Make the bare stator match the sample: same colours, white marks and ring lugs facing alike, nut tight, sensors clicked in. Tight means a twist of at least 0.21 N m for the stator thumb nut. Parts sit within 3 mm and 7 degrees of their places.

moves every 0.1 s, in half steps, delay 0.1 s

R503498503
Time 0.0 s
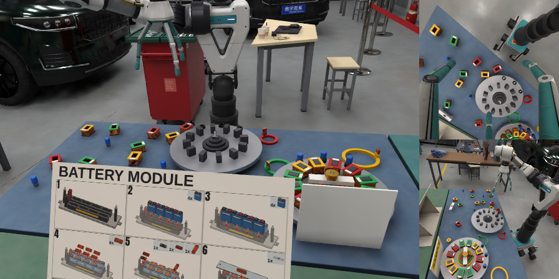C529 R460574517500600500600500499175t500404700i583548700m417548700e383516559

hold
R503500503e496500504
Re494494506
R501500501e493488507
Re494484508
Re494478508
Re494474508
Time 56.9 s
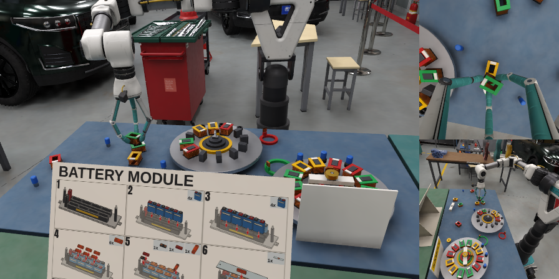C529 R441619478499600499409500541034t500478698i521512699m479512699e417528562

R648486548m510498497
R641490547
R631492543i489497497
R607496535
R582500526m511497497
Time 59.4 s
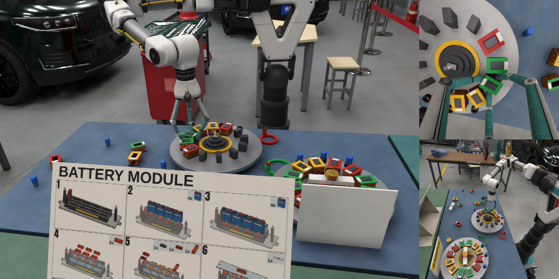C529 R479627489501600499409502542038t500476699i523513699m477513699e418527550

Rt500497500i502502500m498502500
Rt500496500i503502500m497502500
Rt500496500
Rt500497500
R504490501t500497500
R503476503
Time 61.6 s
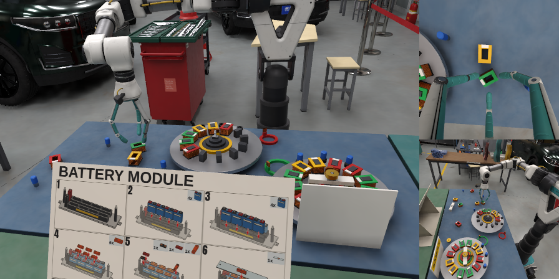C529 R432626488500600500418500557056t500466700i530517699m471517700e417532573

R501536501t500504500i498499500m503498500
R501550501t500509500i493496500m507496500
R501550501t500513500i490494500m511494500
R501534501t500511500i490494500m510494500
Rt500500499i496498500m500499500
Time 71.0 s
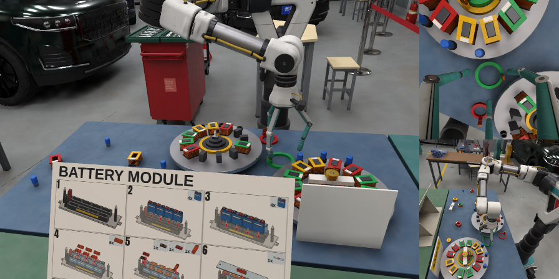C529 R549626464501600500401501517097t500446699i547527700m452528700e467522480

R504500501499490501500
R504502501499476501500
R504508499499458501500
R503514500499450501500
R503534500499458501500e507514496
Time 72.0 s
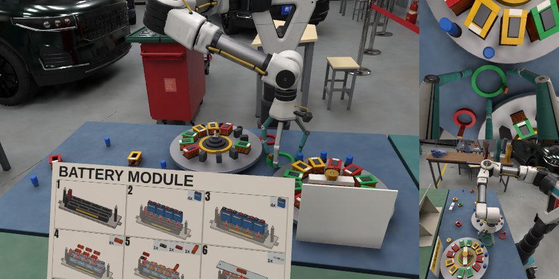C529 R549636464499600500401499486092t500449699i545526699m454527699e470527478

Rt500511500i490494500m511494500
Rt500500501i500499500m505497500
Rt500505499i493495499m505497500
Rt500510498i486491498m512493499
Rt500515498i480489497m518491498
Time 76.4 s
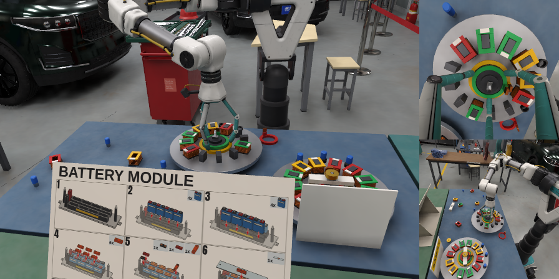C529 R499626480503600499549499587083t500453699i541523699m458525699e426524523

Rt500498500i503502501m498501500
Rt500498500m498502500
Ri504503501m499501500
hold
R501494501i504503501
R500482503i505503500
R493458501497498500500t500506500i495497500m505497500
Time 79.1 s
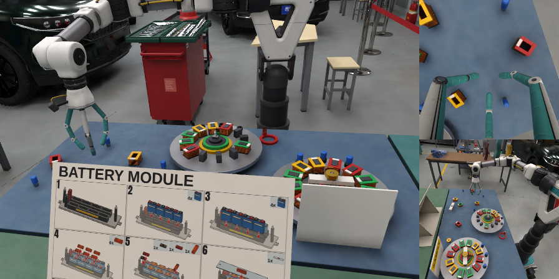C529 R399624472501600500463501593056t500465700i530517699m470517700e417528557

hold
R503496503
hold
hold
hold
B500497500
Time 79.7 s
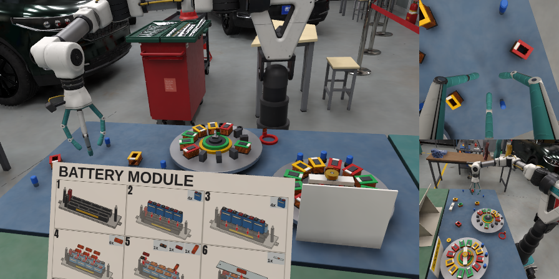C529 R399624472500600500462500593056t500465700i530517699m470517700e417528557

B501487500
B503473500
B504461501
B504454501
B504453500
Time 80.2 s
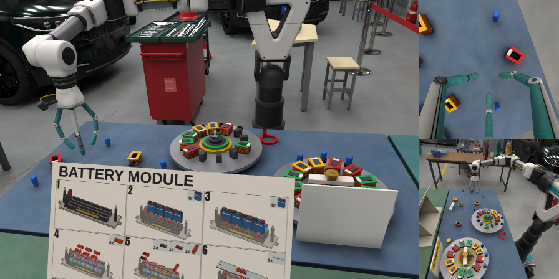C529 R388624471500600500462500592056t500465700i530517699m470517700e402528555

B504458500
B503468500
B502482500
hold
hold
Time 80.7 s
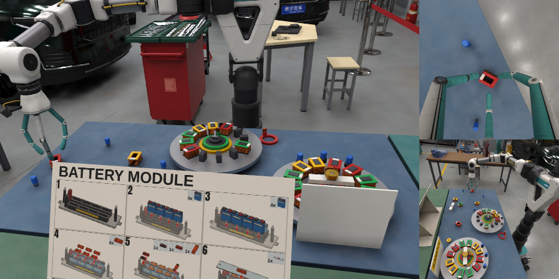C529 R368626469501600500462500593056t500465700i530517699m470517700e388528555

hold
hold
hold
hold
hold
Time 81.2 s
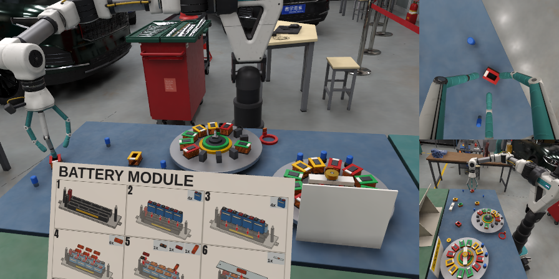C529 R371624469500600500462500592056t500465700i530517699m470517700e388528555

hold
hold
hold
R503518503
R501538501t500503500i498499501m503499500
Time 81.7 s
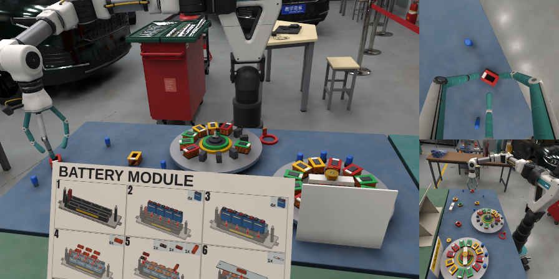C529 R370624469500600500462500593056t500465700i530517699m470517700e388528555

R501554501t500509500i493496501m507496500
R503552500t500512500i490494500m510494500
R501536501t500512500i489494500m510494500
R503518503499498501500t500502499i496498499m504498499
Rt500502498i493497497m506497497
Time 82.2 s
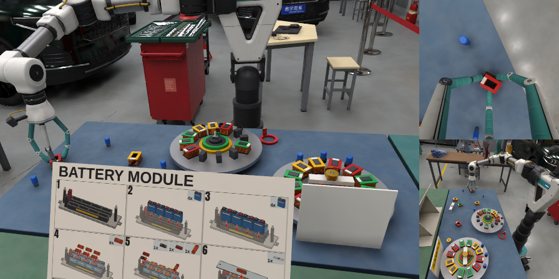C529 R370634469500600500462500592035t500477700i522512700m478512700e388529551

Rt500503498i492497497m507497497
R503498503500500500500t500504499m508498498
Rt500505499i492498498
R503492503i491497498m509498498
R503482503
R503466503
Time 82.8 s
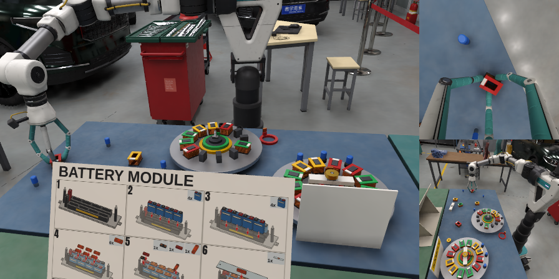C529 R370634469500600500461500592034t500478698i522511699m479512699e388529552

R503448500i490497497
R520438500500492500500
R551434498500474500500
R589444497500452500500
R627462493500432500500
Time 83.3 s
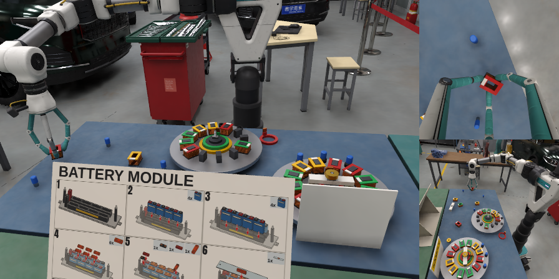C529 R376623469500600500451500587034t500478698i521512699m479512699e388528556

R651478492501418501500t500503499
R664486491503412500500
R668488492501410499500m510497497
R667490493501410499500
R667490493501408499500
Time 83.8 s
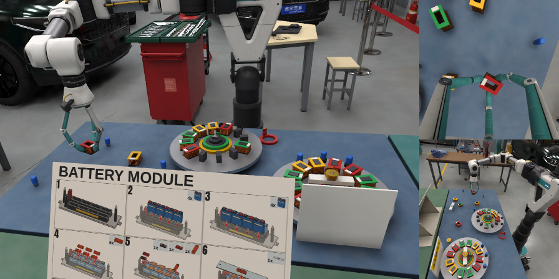C529 R409620466499600500409499542034t500478698i521512699m479512699e388528551

R666490492501408499500e511494431
R667490491501410499500e517490417
R666490492501410499500i490497497e521490413
R667488493500410500500e529490401
R667490493501410499500e538490393
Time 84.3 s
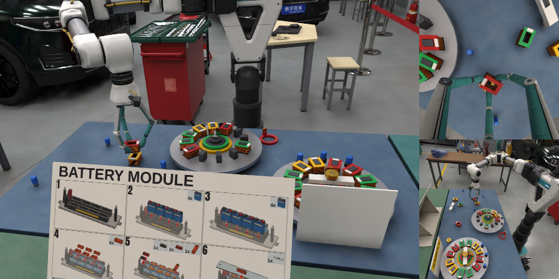C529 R443619464499600500403499476034t500478698i521512699m479512699e392526533

R666490492501410499500
R666492492501410499500i489497497m510498497
R660492492500412497500
R653494493499418499500
R627498496499430499500e565498412
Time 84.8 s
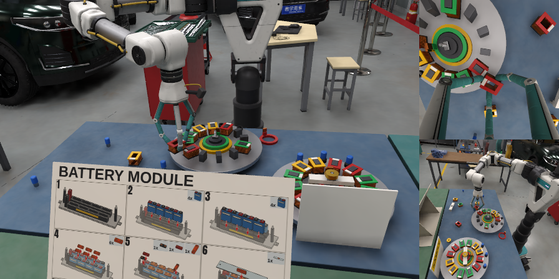C529 R477618461499600500437500422034t500478698i521512699m479512698e405525507

R595502497500448500500t500502500
R558504499501468499500
R530502502
R513498502499494499500
hold
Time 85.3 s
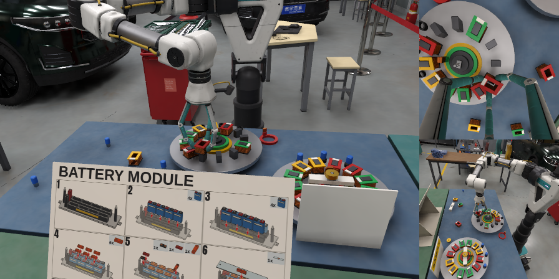C529 R490619460499600500458500409034t500478699i521512699m479512698e413525497

hold
Rm511498498
hold
hold
R500498503i489498497m511497497
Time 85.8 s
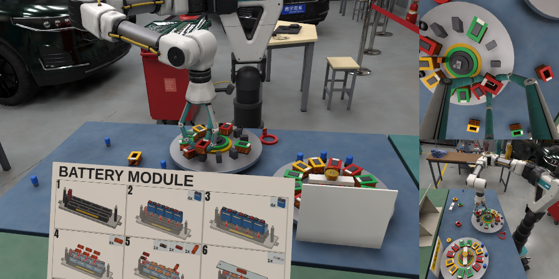C529 R490619460500600500458500409034t500478699i521512699m479513699e413525497

R499498504
hold
hold
R501496501
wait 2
R501502499503500500500
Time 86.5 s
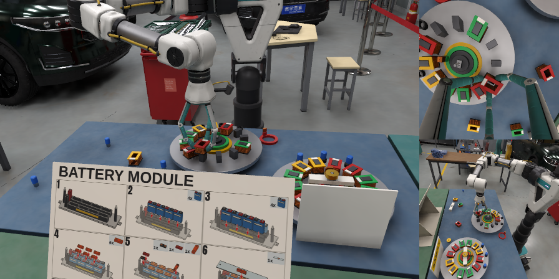C529 R490619460500600500458500409034t500478699i521512699m479512699e412525497

R501508499
R501520499
R501532501501500499500
R501538501
R501538501t500501500i491498498m509498498
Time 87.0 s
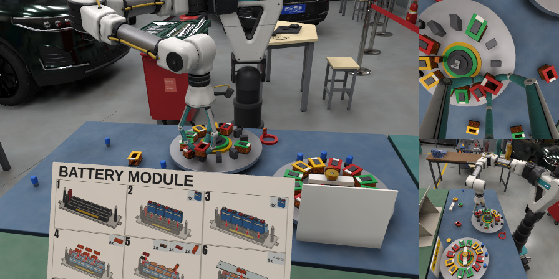C529 R490623460500600502458501409034t500478699i521512699m479512699e413528497

R501526501i497499500m503499500
Rt500499500i500501500m499500500
R501500501i501501500m499501500
Rt500498500i502502500m499502500
Rt500497500i502502500m498502500
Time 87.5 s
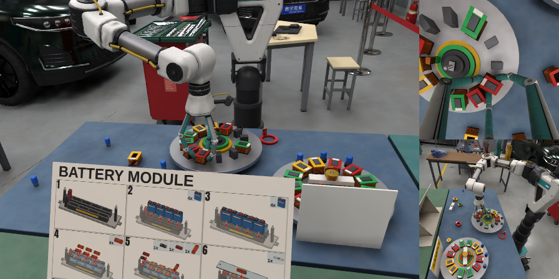C529 R490627460500600501458502409038t500476699i523513699m477513699e413529497

Rt500496500i503502500m497502500
Rt500496500i502501500
Rt500496500
R503490503i501501500
R503474503m499500500
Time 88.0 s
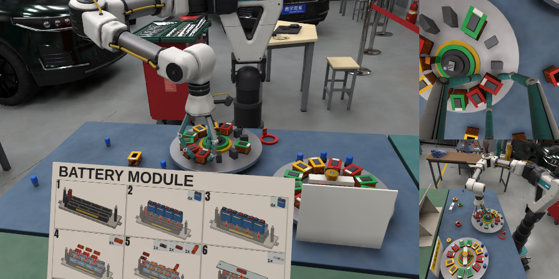C529 R490627460500600502458502409047t500470699i526515699m474515699e413529497

R487460493500506500500t500496500i504502500m496502500
R458452477500514500500
R421462457499526501500e464484543
R389480441499536501500i501501500e457488553
R368496431499542501500
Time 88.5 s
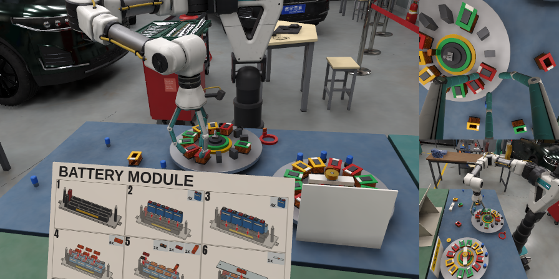C529 R479620454500600501447501415055t500466699i530517699m471517699e408526503

R357506425499546501500
R355508423499546501500
R354508422499548501500
R355508421499548501500
R357508422499548501500e496506507
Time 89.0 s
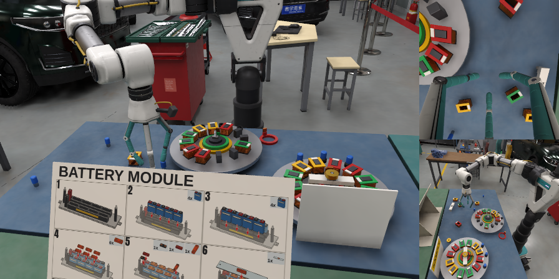C529 R448622437501600501422501437055t500466699i530517699m471517699e403527511

R355510423499546501500e504506493
R355508423497546503500
R359508425497546503500
R369506429497542503500
R390504439497536503500
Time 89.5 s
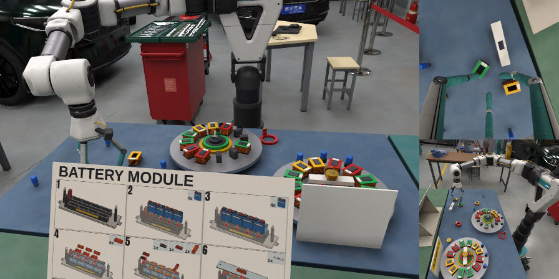C529 R417624421501600501406501467055t500466699i530517699m471517699e405529507

R417504455497528503500
R448500473497518503500
hold
hold
hold
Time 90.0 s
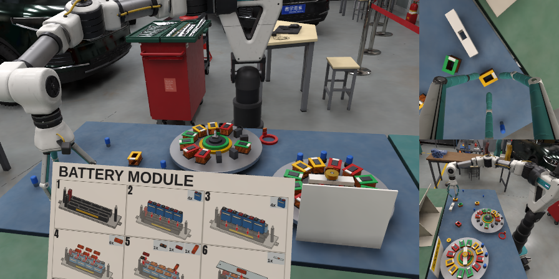C529 R406625415500600500402500479055t500466699i530517699m471517699e408531503

hold
hold
R501518501500502500500
R504538501t500502500i498499500m502499500
R504554501t500507500i493496500m507496500
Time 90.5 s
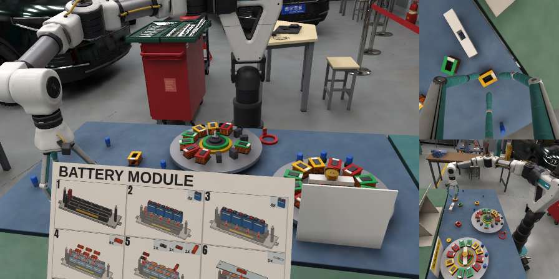C529 R405627415500600500402500480055t500466699i530517699m471517699e408531503

R504552501500502500500t500511500i490494500m510494500
R503534503t500511500i490494500m510494500
R501516504t500501500i498499500m502499500
Rt500503499i495497498m505496498
Rt500505498i492496497m508494497
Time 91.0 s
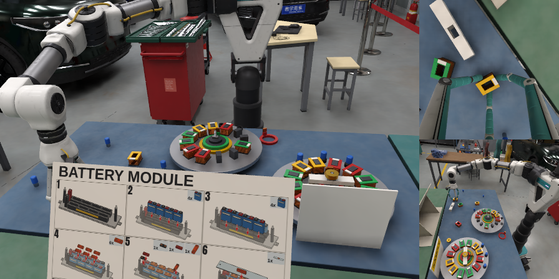C529 R406635415500600500402500481037t500474699i521512699m479513699e410536501

Ri493496497m507494497
R503498503t500509498i491495498m509493498
R503492503
R503482503
R503466503m509492497
R503448503
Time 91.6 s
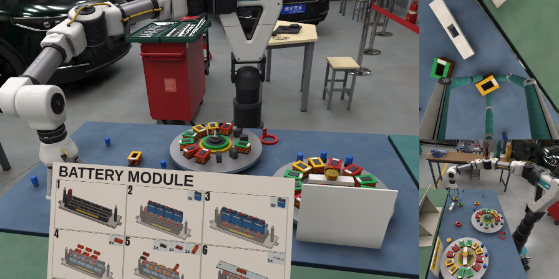C529 R406633415500600500402500481035t500476699i520512699m479513699e410535501

R518436510500512500500
R544434522500534500500
R577442536500562500500e479466524
R610460552500586500500e477472528
R631476562500604500500e481480524
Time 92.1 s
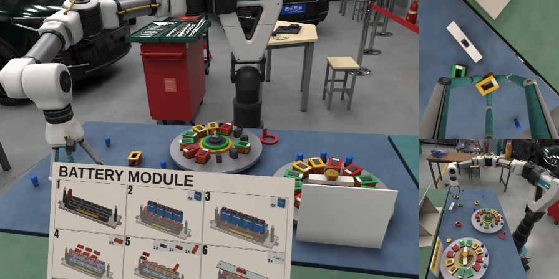C529 R416622419500600500400500510035t500476699i519512699m479512699e405528506

R642484568501616499500e487484518
R646486570501620499500
R648488571501622499500i493495498m509491497
R649488572501622499500
R651488571501624499500
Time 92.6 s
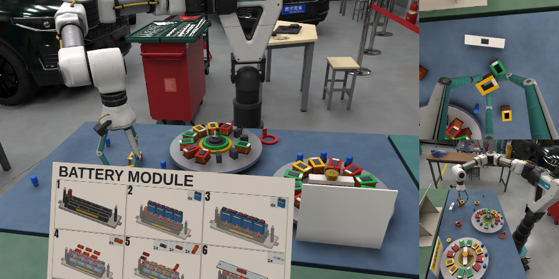C529 R446620433500600500442500581035t500475699i519511699m479512699e404525508

R649486570501624499500e520492472
R649488570500624500500e527490465
R648488571500624500500e533490457
R649488572500624500500e539494451
R642494571501620499500e546498447
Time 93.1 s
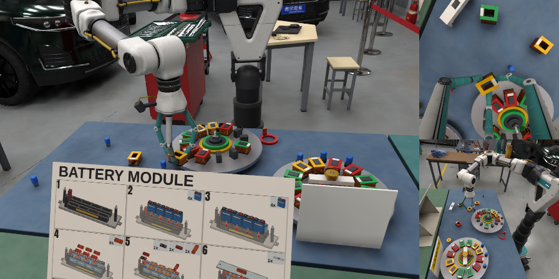C529 R474618446499600499518501598035t500475699i519511699m479512699e408523503

R632492564501612499500
R615496555501596499500
R587502543501572499500
R555504528500546500500
R528502514500524500500
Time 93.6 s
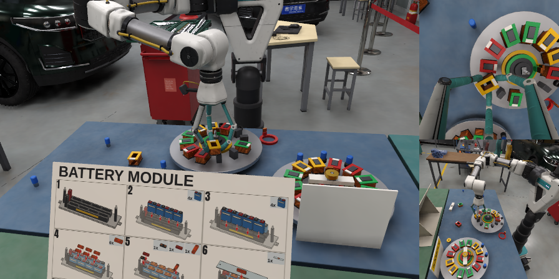C529 R500618457500600500579500561035t500475699i519511699m479512699e421523490

R511500509
hold
Rt500508498i494495498m510491496
hold
R501498501
R501506501
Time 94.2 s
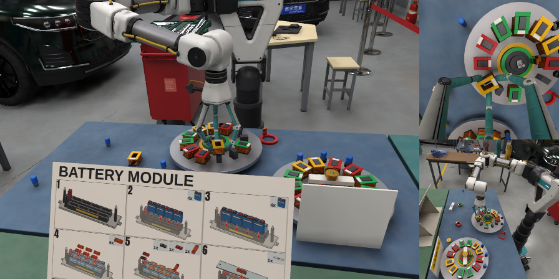C529 R501619458500600500582500558035t500475699i520511699m479512699e421524489

R503518500499500499500
R503530500
R503534500499498499500
R501534501
R501532501t500506499i496497499m507493498
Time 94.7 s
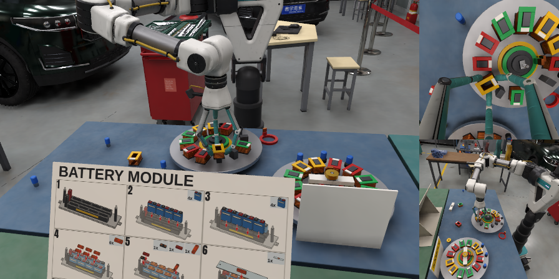C529 R501624458500600500581500558035t500475699i520511699m479512699e422527489

Rt500502499i498499499m503497499
Rt500499500i501500500m499500500
Rt500499500i501500500m499501500
Rt500498500i502501500m499501500
Rt500498500i502501500m498501500
